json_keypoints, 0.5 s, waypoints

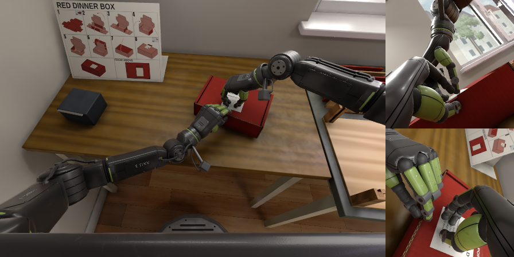R 529 -143 889, 0 -1 -100, 45 89 -1, 13, tips 14 33 124, 24 62 125, 6 60 125, -10 40 66, -22 39 59. L 483 -121 880, 58 -66 -47, -31 35 -88, 6, tips 15 -32 125, 16 -62 125, 6 -44 74, -10 -40 66, -21 -39 59. Base. Head 0 57. Camera 92 -1 1407, 54 0 -84, 0 -100 0
{"right": {"points": [528.7, -142.2, 1009.5, 521.6, -157.7, 889.6, 536.3, -128.3, 889.4], "thumb": [14.0, 33.1, 124.3], "index": [24.2, 61.9, 125.1], "middle": [6.2, 60.2, 125.1], "ring": [-9.8, 40.1, 66.1], "little": [-21.6, 39.1, 59.3]}, "left": {"points": [413.2, -41.2, 936.0, 479.1, -116.4, 868.4, 487.2, -125.3, 891.2], "thumb": [15.0, -31.9, 125.0], "index": [15.6, -61.6, 125.1], "middle": [5.8, -43.8, 73.8], "ring": [-9.8, -40.3, 66.0], "little": [-21.1, -39.3, 59.4]}, "base": [0.0, 0.0, 0.000], "head": [-0.002, 0.999]}

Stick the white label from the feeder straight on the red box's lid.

{"right": {"points": [524.2, -141.3, 1007.5, 512.5, -163.5, 887.7, 534.0, -120.6, 887.2], "thumb": [17.4, 20.3, 124.8], "index": [23.9, 72.1, 124.9], "middle": [6.2, 73.9, 125.4], "ring": [-9.8, 40.1, 66.0], "little": [-21.4, 39.1, 59.4]}, "left": {"points": [414.0, -41.8, 934.8, 480.2, -116.9, 867.4, 488.2, -125.7, 889.9], "thumb": [14.1, -32.2, 124.0], "index": [15.6, -61.5, 125.5], "middle": [5.7, -44.0, 73.9], "ring": [-9.8, -39.5, 65.5], "little": [-21.2, -39.2, 59.1]}}
